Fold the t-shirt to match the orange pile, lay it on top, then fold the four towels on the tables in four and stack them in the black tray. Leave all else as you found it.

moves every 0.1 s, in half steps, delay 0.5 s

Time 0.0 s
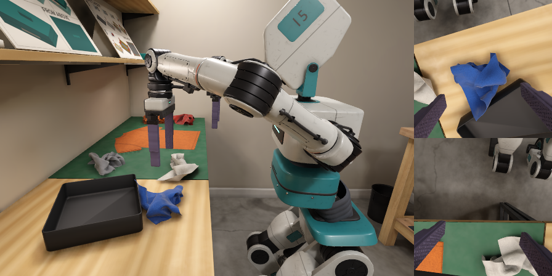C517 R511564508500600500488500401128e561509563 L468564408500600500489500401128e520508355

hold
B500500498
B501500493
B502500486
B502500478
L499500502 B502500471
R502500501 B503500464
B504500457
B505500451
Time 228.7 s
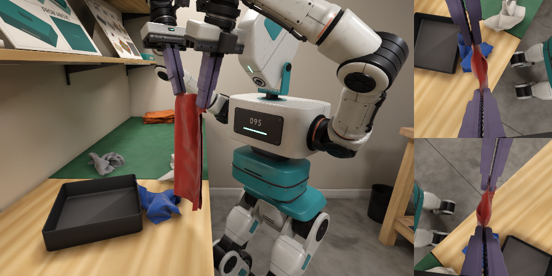C517 R481517403523593471423500437003e462501482 L497521386482596522578500563003e570496355

B503500483
B502500483
B502500484
B502500485
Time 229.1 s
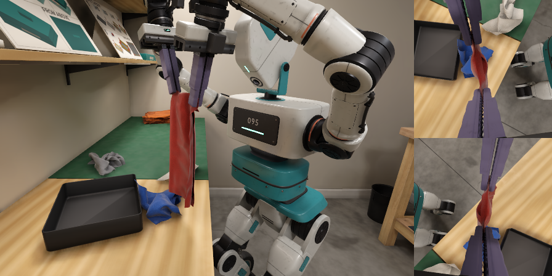C517 R478517408522593470419500441003e462501487 L492521389483596523581500559003e564496355

B503500486
B502500487
B502500488
B502500488
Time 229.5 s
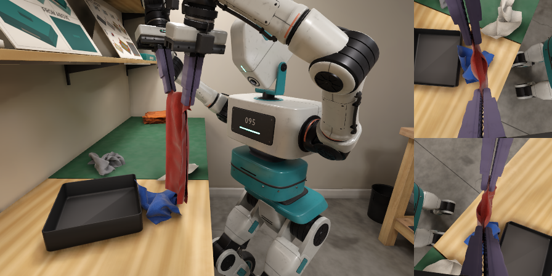C517 R473517412520593469416500446003e463501492 L487522393485596524584500554003e557496354

B502500490
B501500491
B501500493
B501500494
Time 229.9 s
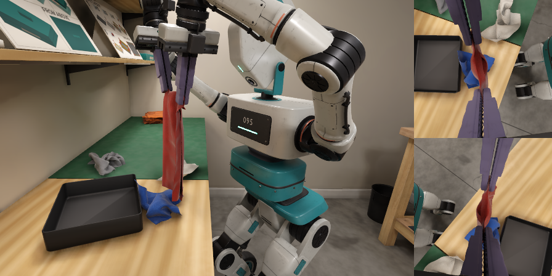C517 R471517416519593468414500450003e463501496 L483522396486596524586500550003e552496354

B501500496
B500500497
hold
hold
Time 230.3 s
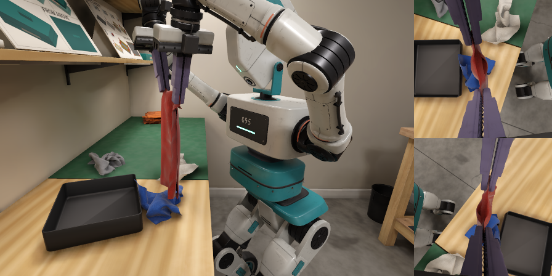C517 R469517418518593467412500452003e464501499 L481522398487596525588500548003e548496355

hold
hold
hold
hold
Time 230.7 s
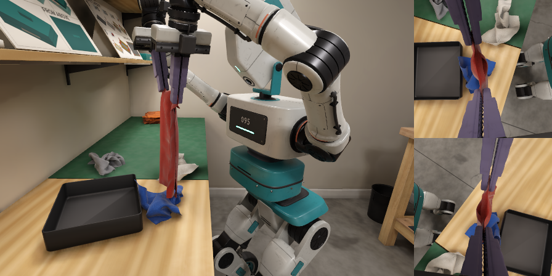C517 R468517420517593467411500454003e464501500 L479522400487596525589500546003e546496355

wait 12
R487500499499502502500 L485500498499502502500
R474500501497502505500 L470498500497502505500
R465500501496504507500 L462498499496502507500
R463500500496504507500 L460498498496504507500
R462500499497504510500 L456500496497504510500
R461500501497504510500 L454500497497504510500
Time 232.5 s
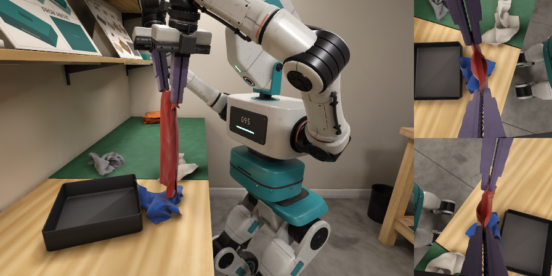C517 R468517420517593467411500454003e464501500 L479522400487596525589500546003e546496355

R459500500496506511500 L454498497494504510500
R459500500494506510500 L455498498494504510500
R460500498494506510500 L456498496496506511500
R461500496495506513500 L456498493495506513500
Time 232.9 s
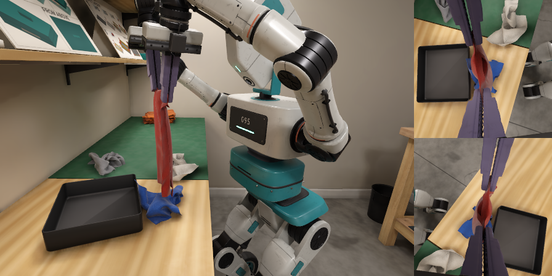C517 R461517420513593465411495456003e464502501 L472521399483596523590505544003e542496359

R462500495495506513500 L457500494493506512500
R465500497495506513500 L460500494493504512500
R466500495493506512500 L464500494495504513500
R469504494493504512500 L465504492495504513500
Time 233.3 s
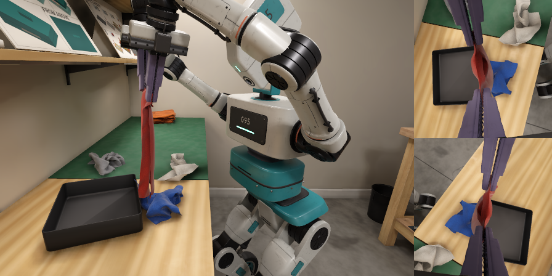C517 R453517420504592461410487459003e464502503 L462521399477595521590513541003e537496363

R471516491496502511500 L469516490496502511500
R471528491498502508500 L473528492497500510500
R480536491496500507500 L482536492498500508500
R491542495496500507500 L491542495497500505500
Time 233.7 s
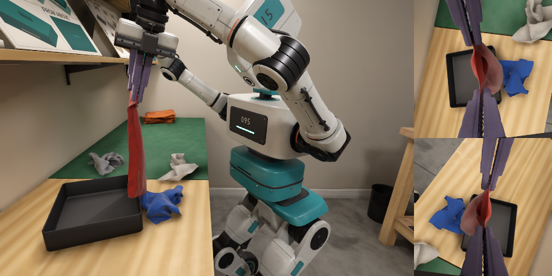C517 R444517419494591458410477464003e463503504 L453521398470594518590522536003e534497366

R497546501497500505500 L498546499497500505500
R500548500 L500548500499500506500e513512468
R501548498499500502500 L500548500500500504500e513512473
R498544499499500506500 L498542499500500504500e510512478
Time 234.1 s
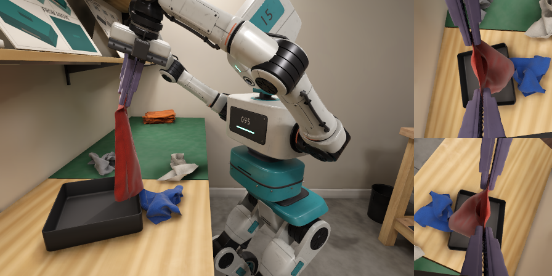C517 R437520418486588455411469467003e462505507 L446524396462591515589531534003e534499364

R489534496496500511500e496512523 L487534495496500511500
R474526490493500517500 L474526490492500518500
R456520485493500521500 L460520485491500520500
R443520479493500521500 L447518480493500521500
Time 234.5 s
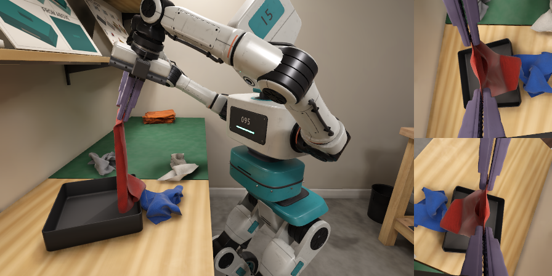C517 R436530417483587453412465467003e459511512 L445534395458590514587536533003e536502357

R439520477491500520500 L442520477494500519500
R444522478492500518500 L444524478493500517500
R447528480494500515500 L448528482494500515500
R451534482496500511500 L452532483496500511500
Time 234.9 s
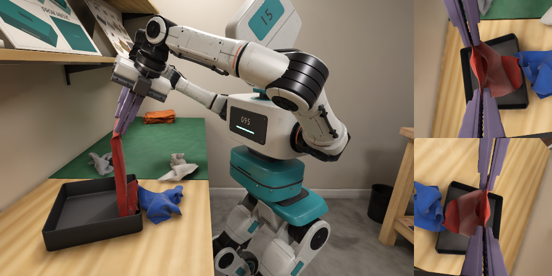C517 R434537416477584452415459468003e457514516 L443541394452587512585542532003e538505353

R452538483496500507500 L453538481498500508500
R454538484496500507500 L455540482498500508500
R457540483496500507500 L459540484498500508500
R460540485498500508500 L462540486496500507500
